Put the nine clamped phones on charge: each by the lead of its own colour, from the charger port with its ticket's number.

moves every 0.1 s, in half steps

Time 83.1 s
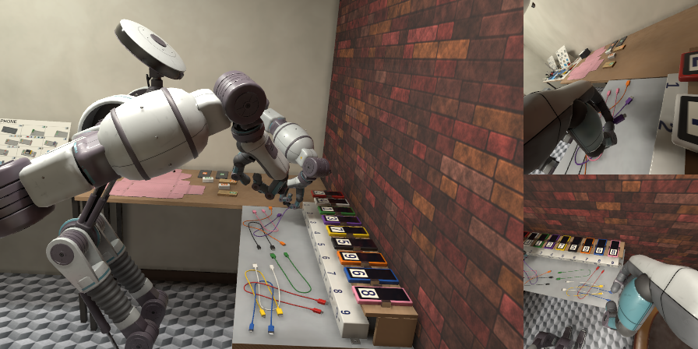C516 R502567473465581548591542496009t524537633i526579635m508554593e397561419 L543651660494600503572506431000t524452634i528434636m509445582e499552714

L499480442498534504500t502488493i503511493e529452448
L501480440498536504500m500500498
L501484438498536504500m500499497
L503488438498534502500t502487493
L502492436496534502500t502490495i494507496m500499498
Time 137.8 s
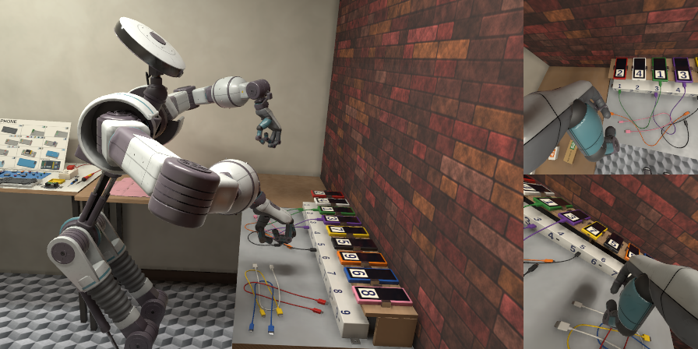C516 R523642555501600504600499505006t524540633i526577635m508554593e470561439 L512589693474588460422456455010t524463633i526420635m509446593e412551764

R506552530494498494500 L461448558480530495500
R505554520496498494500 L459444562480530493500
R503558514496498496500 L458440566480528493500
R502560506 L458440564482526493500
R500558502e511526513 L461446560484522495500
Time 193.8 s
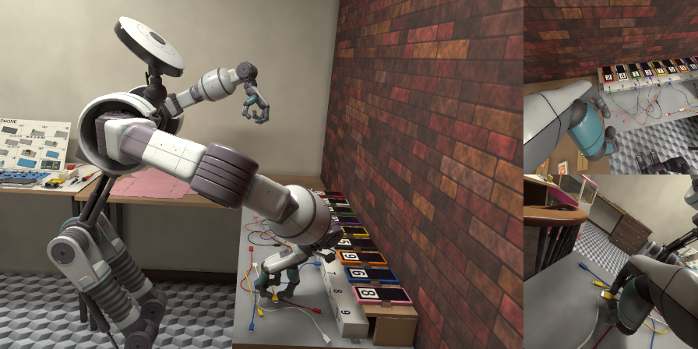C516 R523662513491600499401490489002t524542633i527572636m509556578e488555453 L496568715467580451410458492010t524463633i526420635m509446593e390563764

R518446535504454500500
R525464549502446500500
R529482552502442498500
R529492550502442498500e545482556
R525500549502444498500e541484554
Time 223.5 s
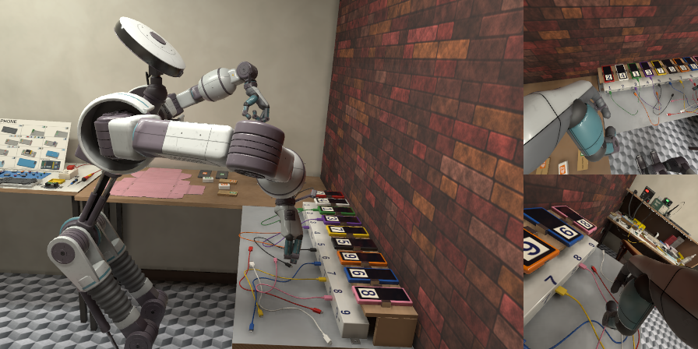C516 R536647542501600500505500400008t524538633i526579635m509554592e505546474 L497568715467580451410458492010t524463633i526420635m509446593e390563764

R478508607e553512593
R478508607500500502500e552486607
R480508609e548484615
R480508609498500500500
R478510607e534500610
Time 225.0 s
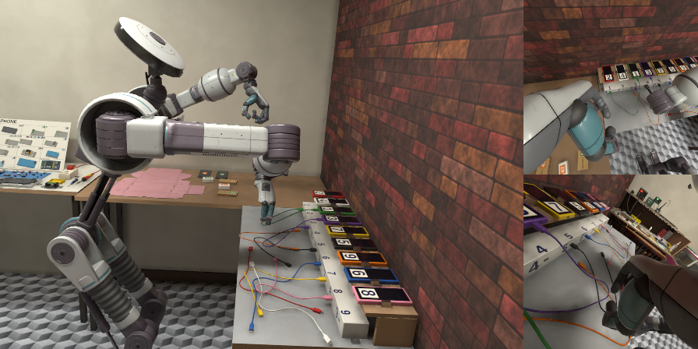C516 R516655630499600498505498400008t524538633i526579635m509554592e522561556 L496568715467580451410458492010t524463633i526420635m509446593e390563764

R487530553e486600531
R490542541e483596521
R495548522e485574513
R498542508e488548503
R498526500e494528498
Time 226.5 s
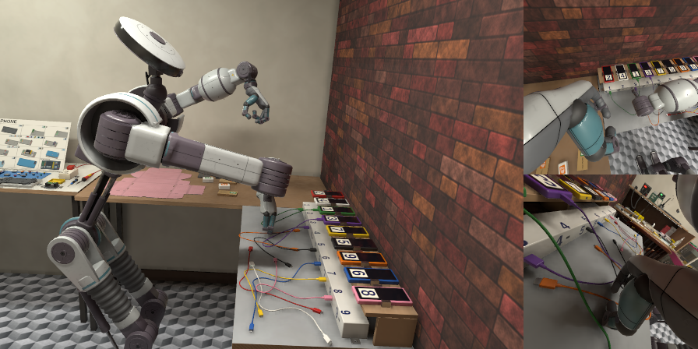C516 R520670641500600498504498400008t524538633i526579635m509554592e517588562 L496568715467580450410458492010t524463633i526420635m509446593e390563764

R500514500
R500510500
hold
Rt500500499i500498499
Rt501503498i501495498m500500497
Rt501507497i501493497m500499496
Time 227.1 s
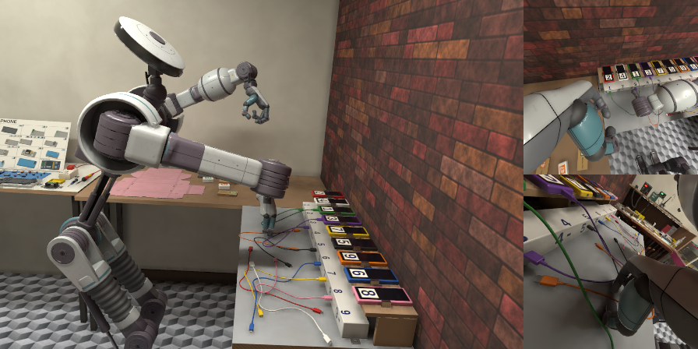C516 R520672641500600499504499400008t524538633i526578635m509554592e517589562 L496568715467580450410458492010t524463633i526420635m509446593e390563764

Rt501507498i501493498
Rt501506499i501495499m500500496
Rt499495503i499503503m500500499
Rt499497503i499502503m500501505
Rt499501502i500498502
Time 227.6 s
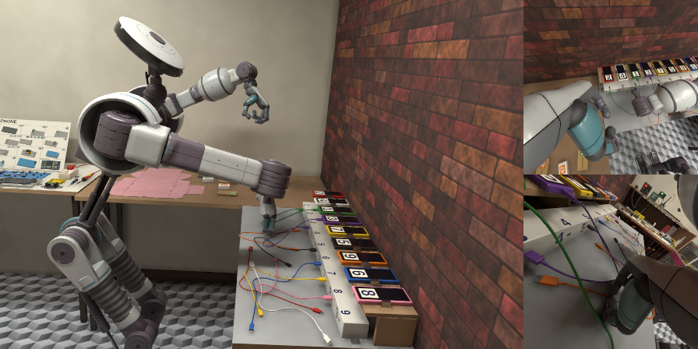C516 R520672641500600498504498400001t524542632i527573634m509554589e517589562 L496568715467580450410458492010t524463633i526420635m509446593e390563764

hold
R500500500t500505501i501496501
Rt500505501i500496501
Rt500504500i500496500
Rt500504500i500497500
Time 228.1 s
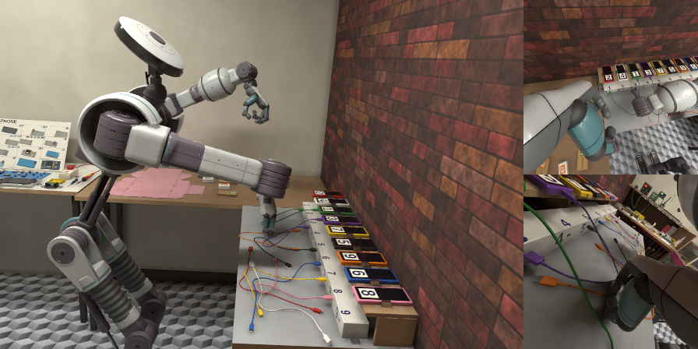C516 R520672641500600499504498400000t524548634i528567635m509554593e517589562 L496568715467580450410458492010t524463633i526420635m509446593e390563764

Rt500502499i500498499
Rt501504498i501496498m500500497
Rt500502498i500498498m500500498
Rt500497499i500504500m500500499
Rt500492500i499509500m500500502
Rt500491501i499510501
Rt500494501i499508501
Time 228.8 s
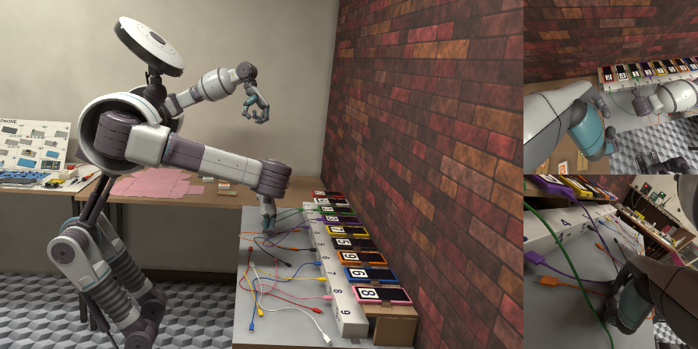C516 R520672641500600498504498400002t524542633i527575635m509554593e517589562 L496568715467580450410458492010t524463633i526420635m509446593e390563764

Rt500496500i499505500
R500502500t500497500i499503500
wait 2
Ri500500501
hold
R500502500t500502500
Rt500505499i500497499m500500498
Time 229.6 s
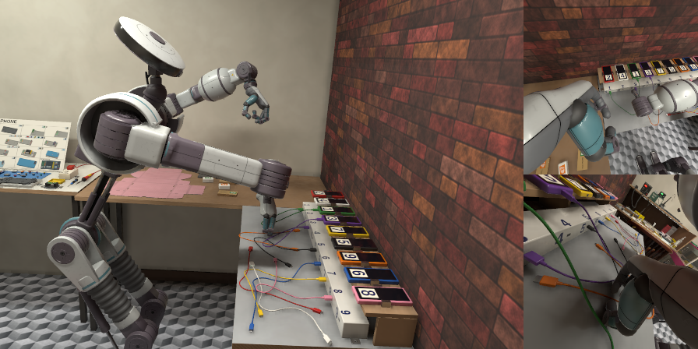C516 R520672641500600498504498400006t524540633i526577635m509555593e517589562 L496568715467580450410458492010t524463633i526420635m509446593e390563764

Rt501508497i501494497m500499496
Rt500499500i500499500m499500500
hold
hold
Rm500500501
Rt500499501i500502501
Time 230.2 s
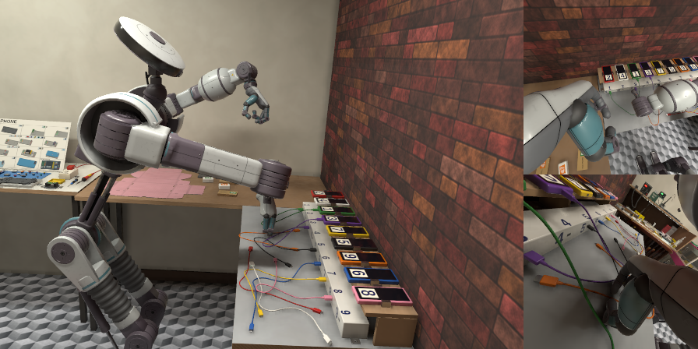C516 R520672641500600498504498400004t524541633i527576635m508554593e517589562 L496568715467580450410458492010t524463633i526420635m509446593e390563764

Rt500499501
hold
Ri499501501
Rt500503501i500497501
R500504500t500505500i500496500
Ri501495500
Rt500504500i501495500
Rt500503500
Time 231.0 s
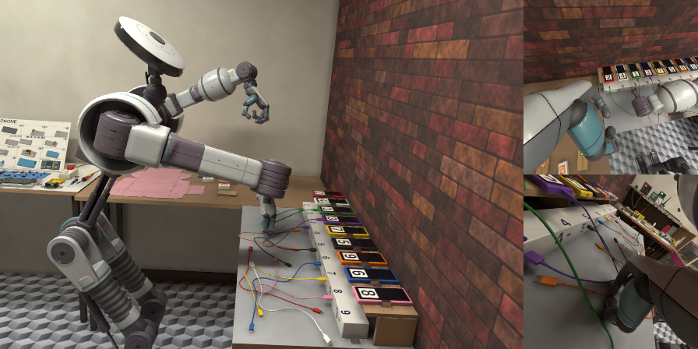C516 R520672641500600499504499400000t524546633i528570635m508554593e517589562 L496568715467580450410458492010t524463633i526420635m509446593e390563764

Ri500496501
Rt500503500i500496500
Rt500503500
Rt500504500
Rt500499500i500500501
Rt500502499i500497499m500500499
Rt501505497i501494497m500499496
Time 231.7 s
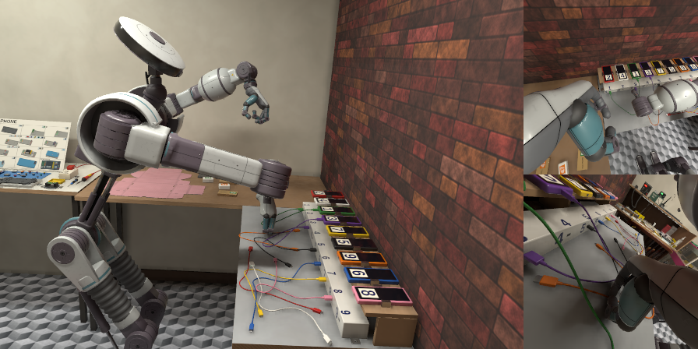C516 R520672641500600499504499400000t524549633i528567635m508554592e517589562 L496568715467580450410458492010t524463633i526420635m509446593e390563764

Rt501508496i501492496
Rm500500496
Rm500500496
Rm500500496
Rm500500496
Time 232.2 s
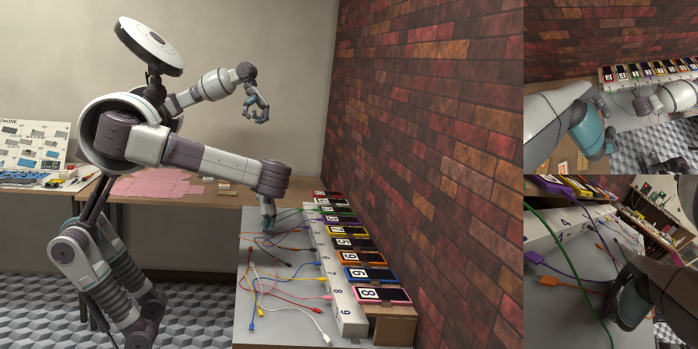C516 R520672641500600499504499400000t524549633i528566634m508554587e517589562 L496568715467580450410458492010t524463633i526420635m509446593e390563764

Rm500500496
Rm500500496
Rm500500496
Rm500501497
hold
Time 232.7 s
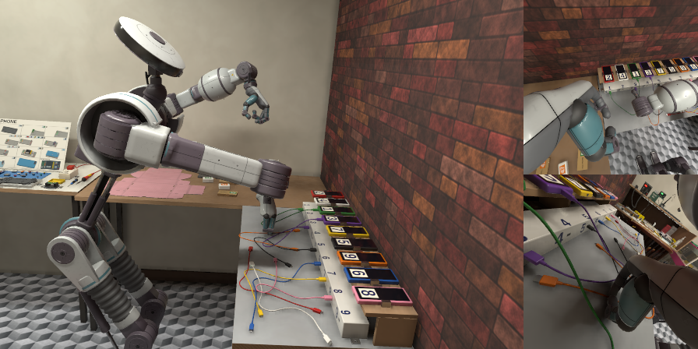C516 R520672641500600499504499400000t524549633i528566634m508554580e517589562 L496568715467580450410458492010t524463633i526420635m509446593e390563764

Rm500502499
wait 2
R498496500
R494488498
R486484499
R480484499e504486500
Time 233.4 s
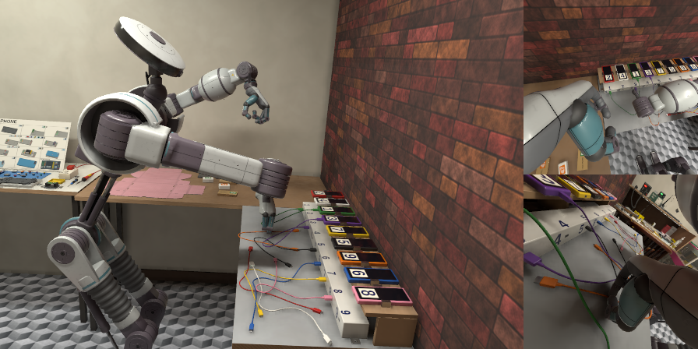C516 R519670640500600499504499400000t524549633i528565635m508556579e517588562 L496568715467580450410458492010t524463633i526420635m509446593e390563764

R476488499e502486504
R476490499498500502500e502490504
R484494499
R494498500
hold
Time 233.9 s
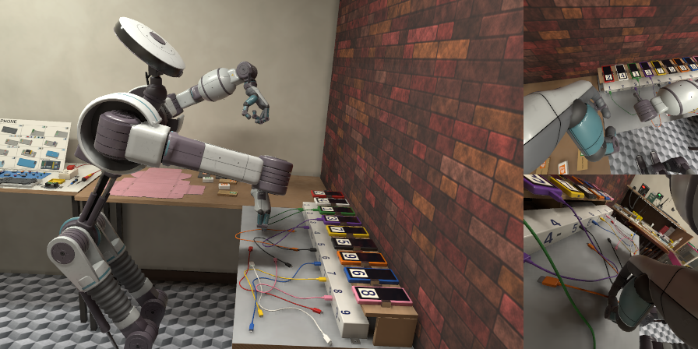C516 R514668640500600498505498400000t524549633i528565635m508556579e518586562 L496568715467580450410458492010t524463633i526420635m509446593e390563764

hold
R482502501
R462504502
R444508503e494508508
R436508504e495508512
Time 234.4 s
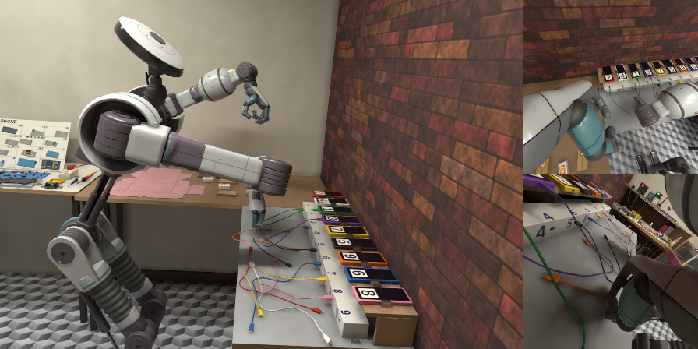C516 R506668640500600498504498400000t524549633i528565635m508556579e517588563 L496568715467580450410458492010t524463633i526420635m509446593e390563764

R436506506e493512514
R442508505e493516514
R460510504
R474516501
R488510501
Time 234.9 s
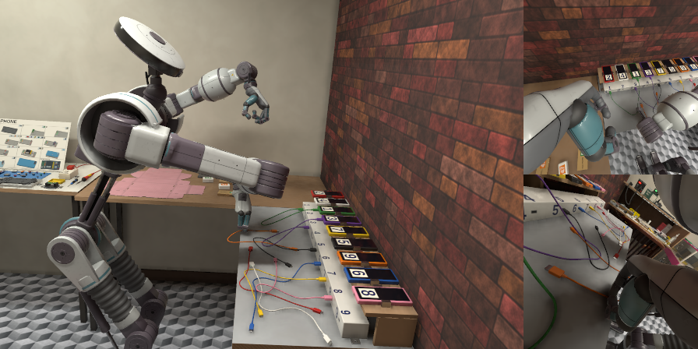C516 R493671641500600498504498400000t524549633i528565635m508556579e515591566 L496568715467580450410458492010t524463633i526420635m509446593e390563764

hold
hold
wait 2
Rt501504497i501497498m500499503
Rt500497499i500504500m500500507
Rt500493500i499509500m500499512
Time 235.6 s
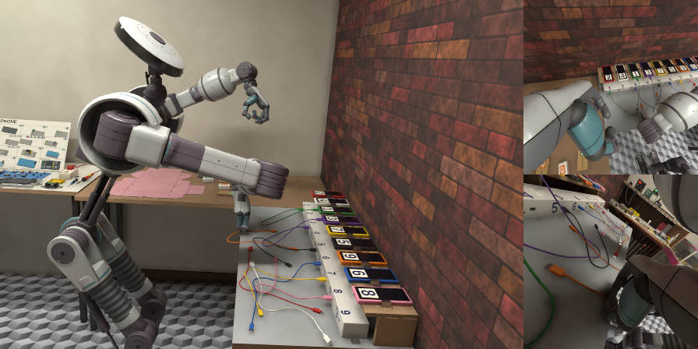C516 R493671641499600498504498400000t524549633i528566635m508555580e515591567 L496568715467580450410458492010t524463633i526420635m509446593e390563764

Rt500492501i499510501m500499511
Ri499507501m500500507
Ri499502501
Rt500499500m500500501
hold
Rt500501500
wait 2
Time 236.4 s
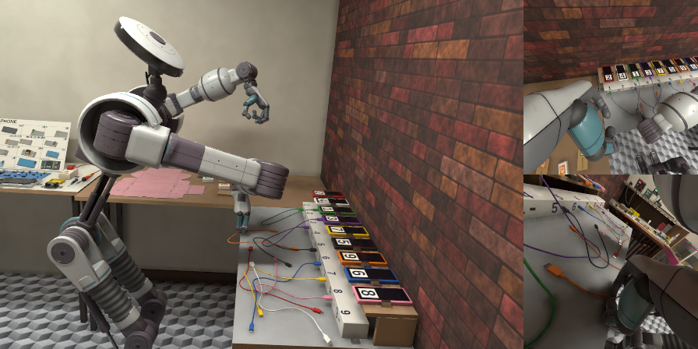C516 R493671641499600498504498400003t524541633i526575636m509554593e515591567 L496568715467580450410458492010t524463633i526420635m509446593e390563764

R500498500
R498488500
R498476500
R498466500e508470502
R498464500e510462503
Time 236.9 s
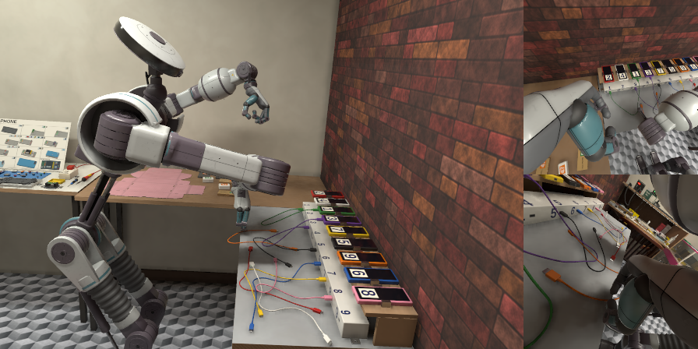C516 R493666641500600498504498400003t524541633i526575636m509554593e516588566 L496568715467580450410458492010t524463633i526420635m509446593e390563764

R500466502e508466504
R498476500e504478502
R500486500
hold
R500500500
hold
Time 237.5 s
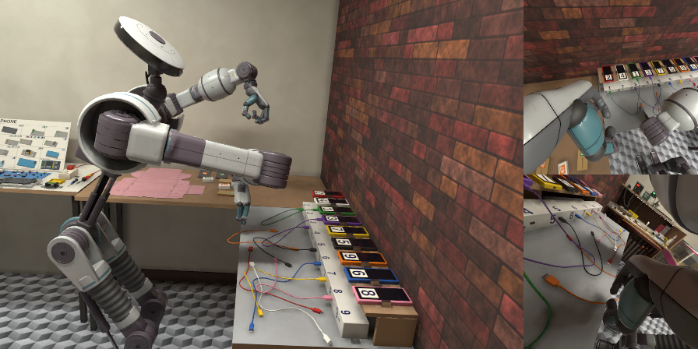C516 R492661641499600498504498400003t524541633i526575636m509554593e517583567 L496568715467580450410458492010t524463633i526420635m509446593e390563764

R502498500
R510488501
R524476505500502500500e506476500
R553474511500510500500e508470498
R577480514500520500500e506478500
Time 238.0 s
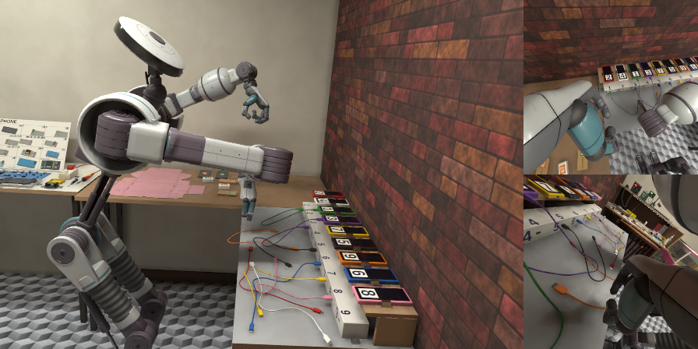C516 R500657643499600498499498400003t524541633i526575636m509554593e518579567 L496568715467580451410458491010t524463633i526420635m509446593e390563764

R583492513500524500500
R575502514500522500500
R555520511500516498500
R536536506502510498500
R516542503e492534502
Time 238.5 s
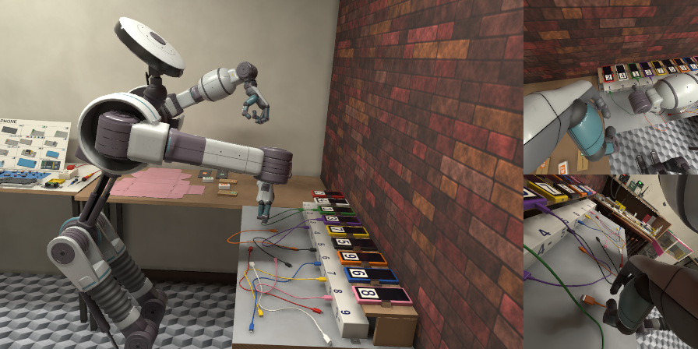C516 R515660646498600498484497401003t524541633i526575636m509554593e518579568 L496568715467580451410458492010t524463633i526420635m509446593e390563764

R504538502e490544501
R500524500e492530500
hold
hold
hold
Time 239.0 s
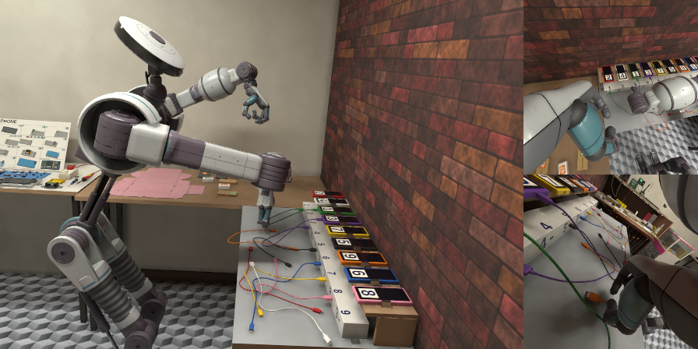C516 R516666646499600498484498401003t524541633i526575636m509554593e516585568 L496568715467580450410458492010t524463633i526420635m509446593e390563764

R508510500
R516520499500498500500
R514524499
R508520502500498498500
R502518502e496518502
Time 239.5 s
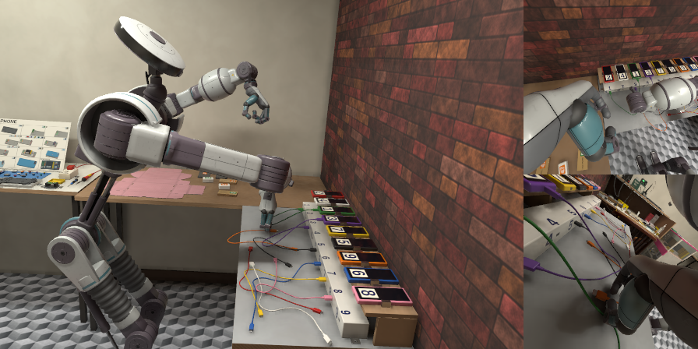C516 R519670646499600498485498401003t524541633i526575636m509554593e516587569 L497568715467580451410458492010t524463633i526420635m509446593e390563764

R500516500e494524498
R500512498e496518498
R500504500500500500500
hold
Ri500501500
Rt499501500i500499500
R502498500t500504500i501495500
